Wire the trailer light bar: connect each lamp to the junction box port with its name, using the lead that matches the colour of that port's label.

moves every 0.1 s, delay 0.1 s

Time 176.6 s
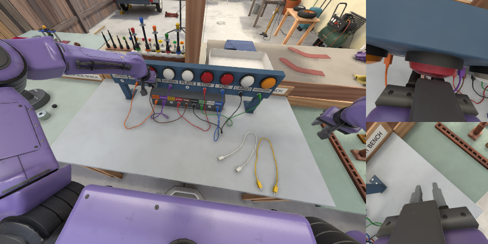C556 R648613322536587535570500429029e633576220 L456616391507586551599500486029e413531298 E507556

R494501497500479500500e497505485 L492493478500505500500
R489501495500476500500e496505482 L483488462500509500500e463493471
R485501494500474500500 L473486450500513500500
R481502494500474500500 L463488445499515500500
R478502494501474499500 L456490444499515500500
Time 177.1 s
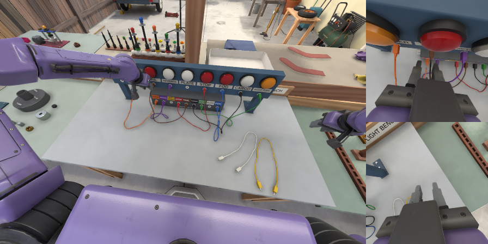C556 R644614321524587543588500452029e631578214 L450612379512586550597500476029e404528291 E507556

R474503494500474500500 L451494447499515500500e431530440
R472504493500474500500 L450497451499514500500e432548439
R474504493500478500500 L457500459499513500500e435577448
R477504494500482500500 L465502468499511500500e445606460
R480503496500485500500 L470502476499509500500
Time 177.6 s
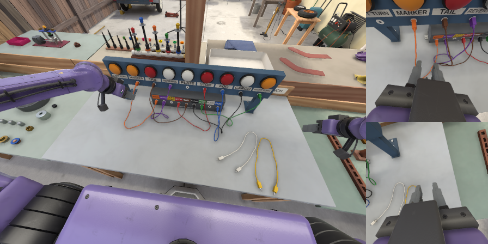C556 R635615318509587549599500483029e630581209 L432609360521586547591500458029e377541268 E507556

R482503496500487500500 L470502480499507501500
R477504495500484500500 L462502478499508501500e495606474
R470506492500480500500 L451504471499510501500e504586466
R463507490500476501500 L440506466499513501500e506563458
R459507489500475501500 L432507464499514501500e507543456
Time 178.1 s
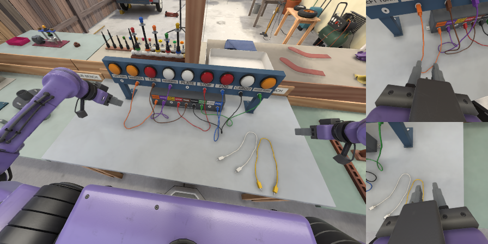C556 R625617316498587550600499506029e629583206 L418610351528586543585500447029e368585256 E507556

R456507490500474501500 L431508466499517501500
R455508490500474500500 L432508469499519501500
R454509490500474500500 L445507475499520501500
R454510489500474500500 L459505482499519501500
R453510489500473500500 L476503489499515501500
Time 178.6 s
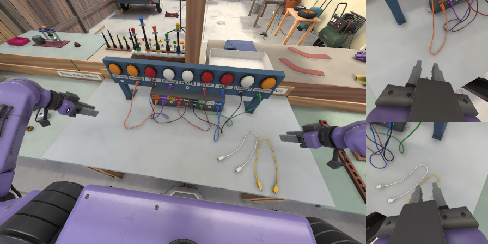C556 R608620312480587546592500540029e628584204 L394613339537586535570500428029e371599243 E507556

R453511489499473500500
R453512489499474500500
R453512489499474501500
R453512489500474501500 L499500500
R454512489500474501500
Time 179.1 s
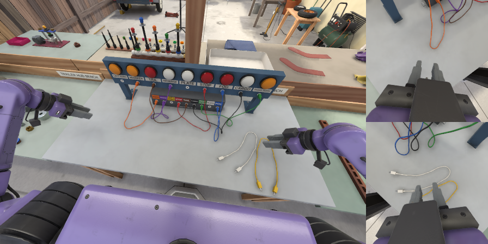C556 R589624307466587536572500570029e629584206 L390613337539587531562500421029e371598243 E507556

R455512490500474500500
R457513490500474500500
R459513491500473500500
R461514491500473500500
R463514492500474500500
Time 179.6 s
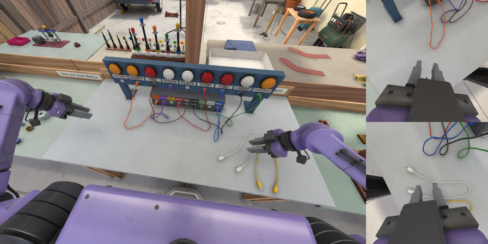C556 R572629303455587521542500591029e632580214 L390613337539587531562500421029e371598243 E507556

R465514493500474500500
R467514493500474501500
R470515494500474501500
R474515495500474501500
R477515496500474500500
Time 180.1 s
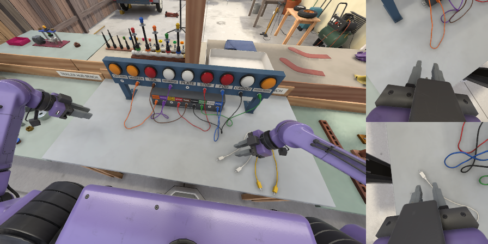C556 R559635301450587504508500600029e634574229 L390613337539587531562500422029e371598243 E507556

R481516497500474500500
R485516498500474500500
R489515499500476500500
R493513499500479500500
R496509499500485500500
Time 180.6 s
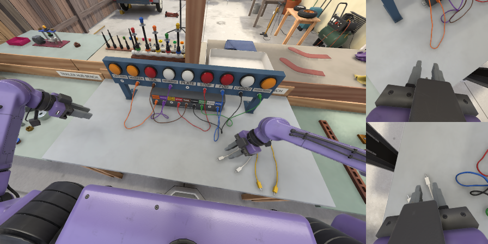C556 R552642300452587486473500596029e632568246 L390613337539587531562500422029e371598243 E507556

hold
R500502500
hold
hold
hold
R494514499
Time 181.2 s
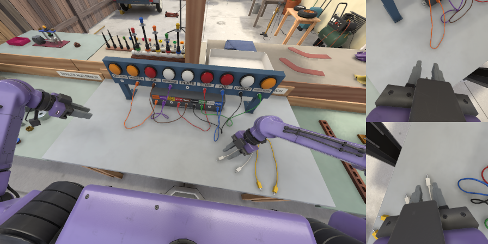C556 R551643300454587482463500593029e630567252 L390613337539587531562500421029e371598243 E507556

R488526498501499499500
R488532497
R493528498
R498519499
R500511500
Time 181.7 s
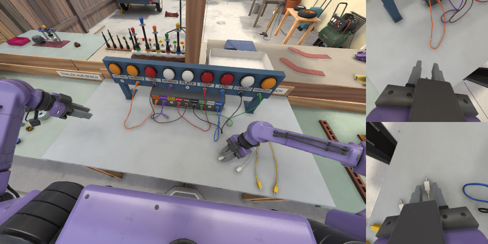C556 R548652299455587482462500593029e629568256 L390613337539587531562500422029e371598243 E507556

hold
hold
hold
R500500500500501500471
hold
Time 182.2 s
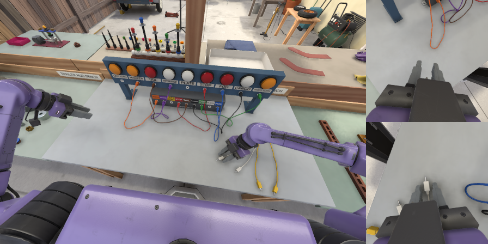C556 R548654299455587482463500593029e628569258 L390613337539587531562500421029e371598243 E507556

hold
hold
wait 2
R500494500500504500500
R500488500500509500500
R499480502500515500500
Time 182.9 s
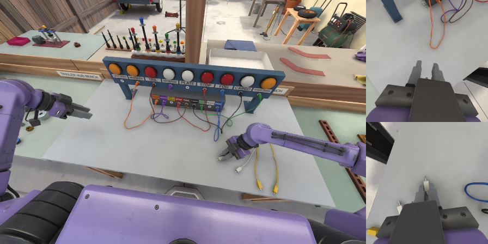C556 R548654299454587483465500594012e628569257 L390613337539587531562500421029e371598243 E507556

R499474504500520500500
R498471507500523500500
R498470511500525500500
R497470514500525500500
R497471517500526501500
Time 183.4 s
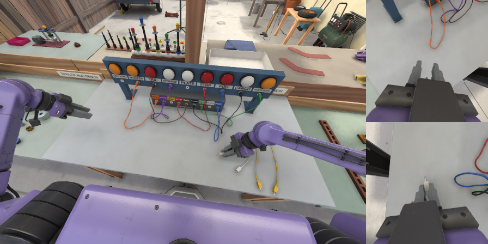C556 R548643302452587497492500600012e631567249 L390613337539587531562500421029e371598243 E507556

R496473519500526501500
R495474522500526501500e501496496
R495476525500525500500
R495478527500525500500
R494480529500525500500
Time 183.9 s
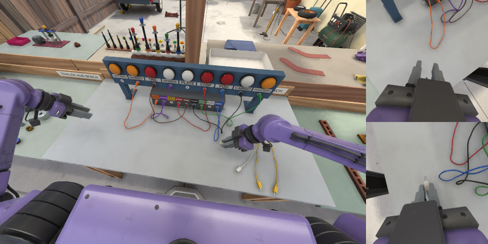C556 R546633310453587513527500596012e631565246 L390613337539587531562500421029e371598243 E507556

R494482531500526501500
R494484532500526501500
R494486534500526501500
R494489535501526500500
R494491536501526500500e484481528
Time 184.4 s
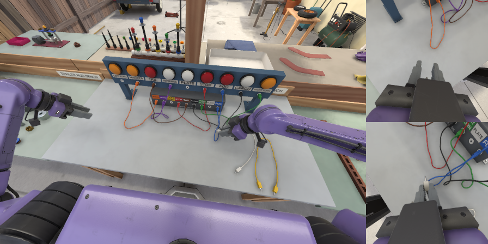C556 R544626322460587528558500581013e629559253 L390613337539587531562500422029e371598243 E507556

R494495537501526500500e482482530
R494497538501525500500e479484532
R494501538500525500500
R495504538500526500500
R494507538501526501500
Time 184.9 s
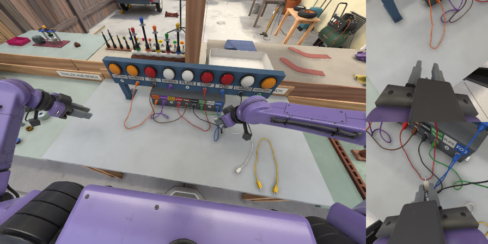C556 R541625337472587541583500556013e621551265 L390613337539587531562500422029e371598243 E507556

R495510537501526501500
R495514535501526500500
R496518534501526500500e467499534
R497523534501526500500e466504534
R497527535501526500500e465509534
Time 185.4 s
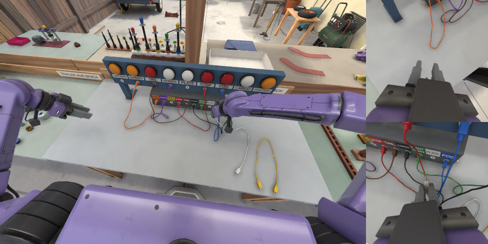C556 R539630351488587548597500524013e609547278 L390613337539587531562500422029e371598243 E507556

R498532536500525500500e462513534
R499534536500525500500e462517532
R500532531500521500500
R501525523501516500500
R501516513501510500500
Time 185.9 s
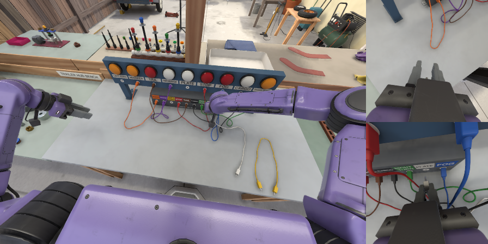C556 R539642365504587549600500492013e595552291 L390613337539587531562500422029e371598243 E507556

hold
hold
hold
hold
R501501503
R502501506501500500500
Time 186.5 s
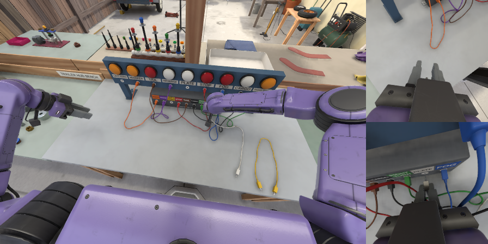C556 R539645367507586550599500485013e590554294 L390613337539587531562500421029e371598243 E507556

R502500508
R502500508
R501500509
R502500511
R502500514
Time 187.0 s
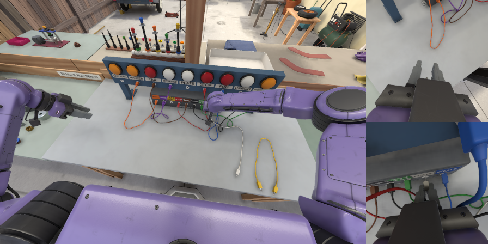C556 R539645370507586550599500485013e590555295 L390613337539587531562500421029e371598243 E507556

R503500517
R503500517502499500500
R503500517504500499500 L500501502500500500500
R502500515506500499500
R502500513507500499500
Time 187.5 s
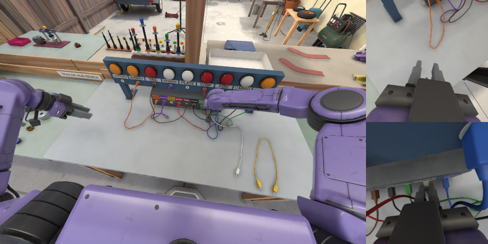C556 R540645373507586550599500486013e588556297 L390613337539587531562500421029e371598244 E507556

R502500509504499500500
R501500504501499500500e503501499
R501500504499500500500
R501500504
hold
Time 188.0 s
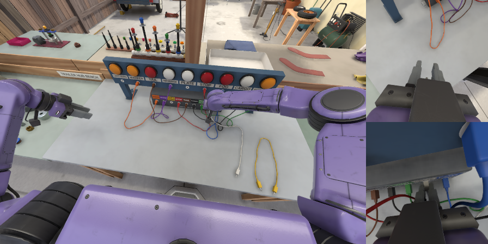C556 R539645373508586551599500486012e589556296 L390613337539587531562500421029e371598243 E507556

hold
hold
R501500504501499500517
hold
hold
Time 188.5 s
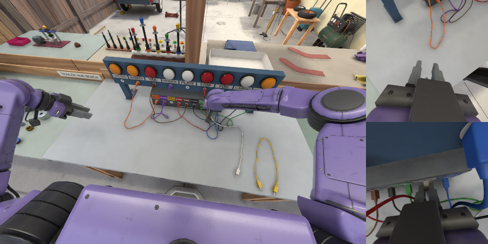C556 R540645373508586550599500485027e589556296 L390613337539587531562500421029e371598243 E507556

hold
R500499498
R500496495500496500500
R500493490500491500500
R500489483500484500500
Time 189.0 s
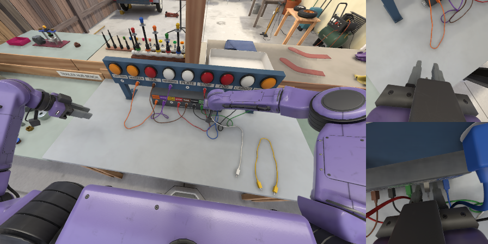C556 R540645373507586551599500487029e589556295 L390613337539587531562500421029e371598243 E507556

R500486475500479501500
R502484471500475500500e535493477
R503484468500474500500e537495474
R504485468499473500500e537497472
R505486468499473500500e535498471
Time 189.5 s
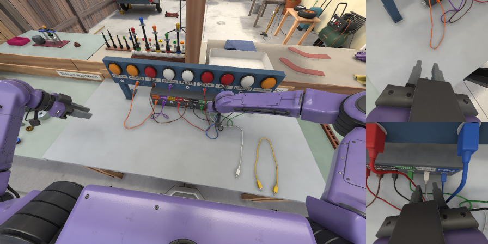C556 R540640364493586551599500514029e600553288 L390613337539587531562500421029e371598243 E507556

R506487469499474500500e534500470
R508488469500474500500
R509489469500474500500
R510490468500473500500
R511491467499473500500
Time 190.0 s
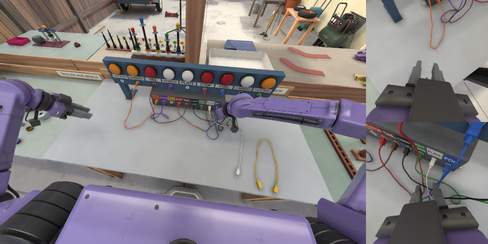C556 R543635352476586545588500548029e614553276 L390613337539587531562500421029e371598243 E507556

R512492466499473500500
R512493465500473500500
R512494463500473500500
R512495462500473500500e521519465
R513496461499473500500
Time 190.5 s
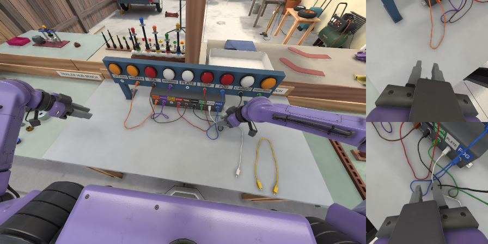C556 R547631338462586534565500576029e624557263 L390613337539587531562500421029e371598243 E507556

R513498460499473500500
R513498460499473500500
R514499460499473500500
R514500460499473500500
R514502461499473500500
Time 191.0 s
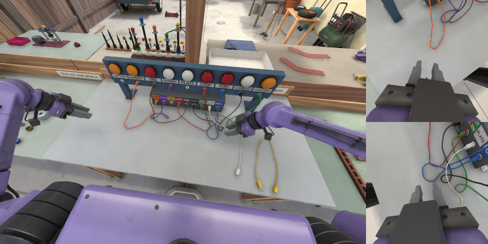C556 R552630323452586518534500594029e630563250 L390613337539587531562500421029e371598243 E507556

R514503462499473499500
R513504462500473499500
R513504463500473499500
R513505465499473500500
R512506467499473500500
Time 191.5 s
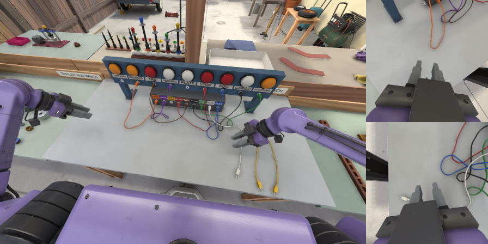C556 R558630308449586500499499600029e633568240 L390613337539587531562500421029e371598243 E507556

R512507469499473499500
R511508470500473499500
R510509472500473499500
R509509473500474500500
R509510476499474500500
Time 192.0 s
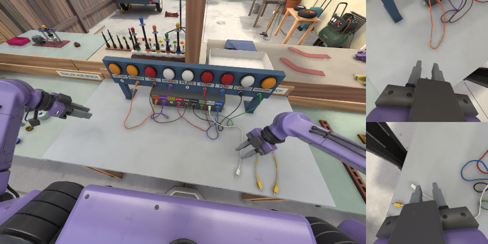C556 R562633296453586482463499593029e633570237 L390613337539587531562500421029e371598243 E507556

R508511479499474500500
R507512482499473499500
R506513484500473499500
R504514487500473499500
R503514490500474500500
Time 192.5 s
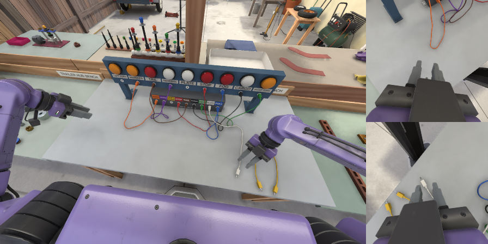C556 R565637287463586466432500574029e633569240 L390613337539587531562500422029e371598243 E507556

R502513493500477500500e495498523
R501511496500480500500
R501508498500486500500
R500505499
hold
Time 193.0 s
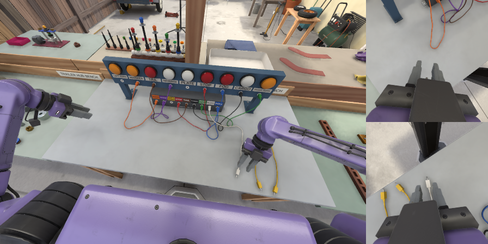C556 R566643284475586456413500550029e631568248 L390613337539587531562500422029e371598243 E507556

hold
R500500500
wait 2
R498514498
R496526495
R496532495
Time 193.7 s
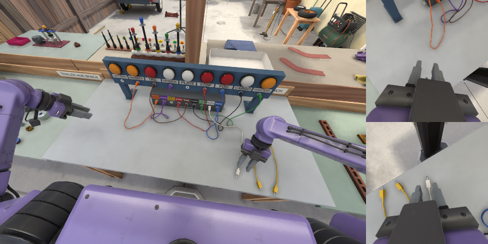C556 R566644284476586456412500547029e631568249 L390613337539587531562500422029e371598243 E507556

R497528497
R499519499501500500500
R500511499
R500505499
hold
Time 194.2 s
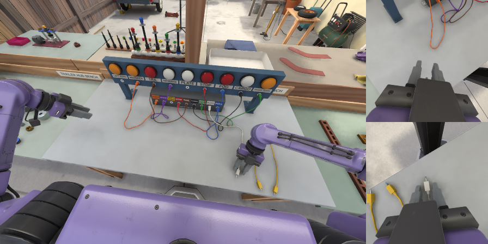C556 R565654283476587456412500547029e630570252 L390613337539587531562500422029e371598243 E507556

hold
R500500500500500500471
hold
hold
hold
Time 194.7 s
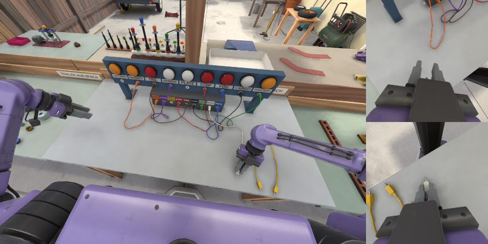C556 R565654283476587456412500547013e630570252 L390613337539587531562500421029e371598243 E507556

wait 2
R500494501500504500500
R499487501500510500500
R498478502500517500500
R496472504500522500500
R494469507500524500500
R491469510500526500500
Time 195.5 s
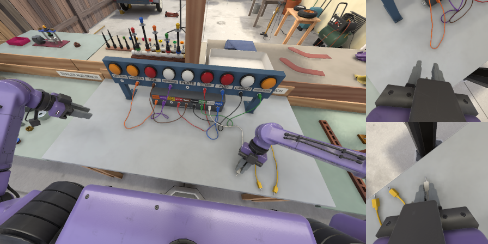C556 R564649284470587460420500560013e632570247 L390613337539587531562500421029e371598243 E507556

R488470512500526501500
R485472515500527501500
R483473518500527501500
R481475521499527500500
R478476523500527500500
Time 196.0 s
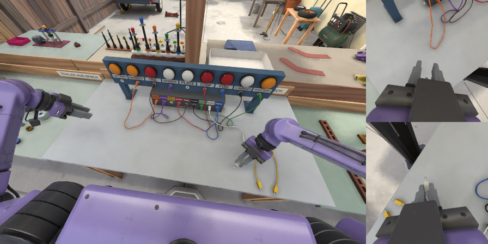C556 R560637289458587473446500584013e633570239 L390613337539587531562500421029e371598243 E507556

R476478525500527500500
R475479528500527501500
R474480529500527501500e497491515
R473482531500526501500
R471483532500527500500
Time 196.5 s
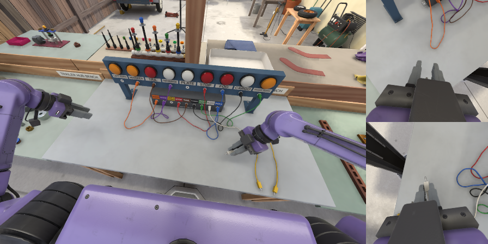C556 R550628299451587490480500598012e632566242 L390613337539587531562500422029e371598243 E507556

R470484535501527500500
R469485536501527500500
R469487538501527501500
R469488538501527501500
R469489540501527501500e476475538
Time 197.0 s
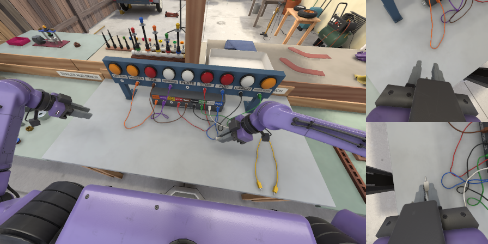C556 R539622312451587508516500599012e628559254 L390613337539587531562500422029e371598243 E507556

R468490540500527500500e473474539
R468491541500527500500
R468491541500527500500
R469492542501527500500
R471493543501527500500
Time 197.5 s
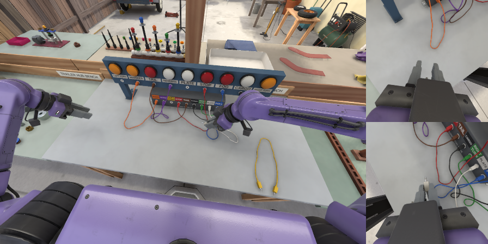C556 R526618327457587525551501586012e617548269 L390613337539587531562500422029e371598243 E507556

R472495543501527500500
R473495543501527500500e450477530
R474496543501527500500
R476496543501527500500
R478497542501527500500
